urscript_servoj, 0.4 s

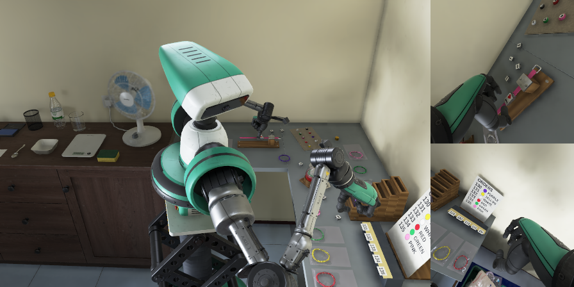R joints 23 72 12 137 66 -103 52, 389 -319 317, 1 1 -100, 97 -26 0, 17, tips 17 24 106, 17 69 108, 6 43 74, -10 40 66, -21 39 60. L joints 85 84 -103 100 47 -83 90, 386 557 61, -28 9 -96, -36 -93 2, 17, tips 17 -24 106, 17 -69 108, 6 -44 74, -10 -39 64, -21 -39 59. Torso joints 280. Base. Camera -112 -980 1022, 15 83 -53, 98 -19 -3
servoj([0.3962, 1.2581, 0.2055, 2.3889, 1.1509, -1.7947, 0.9120]) # right
rq_move(209) # right
set_thumb([0.017, 0.024, 0.106]) # right
set_index([0.017, 0.069, 0.108]) # right
set_middle([0.006, 0.043, 0.074]) # right
set_ring([-0.010, 0.040, 0.066]) # right
set_little([-0.021, 0.039, 0.060]) # right
servoj([1.4845, 1.4637, -1.8030, 1.7449, 0.8255, -1.4525, 1.5739]) # left
rq_move(210) # left
set_thumb([0.017, -0.024, 0.106]) # left
set_index([0.017, -0.069, 0.108]) # left
set_middle([0.006, -0.044, 0.074]) # left
set_ring([-0.010, -0.039, 0.064]) # left
set_little([-0.021, -0.039, 0.059]) # left
set_torso([0.280])
set_base([0.000, 0.000, 0.0000])

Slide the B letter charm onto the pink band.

servoj([0.3979, 1.2592, 0.2022, 2.3871, 1.1506, -1.7929, 0.9119]) # right
set_middle([0.006, 0.044, 0.074]) # right
set_little([-0.021, 0.039, 0.059]) # right
servoj([1.5655, 1.4459, -1.6794, 1.9143, 0.8616, -1.6733, 1.5110]) # left
set_thumb([0.017, -0.025, 0.106]) # left
set_ring([-0.010, -0.040, 0.066]) # left
set_base([0.000, 0.000, -0.0002])
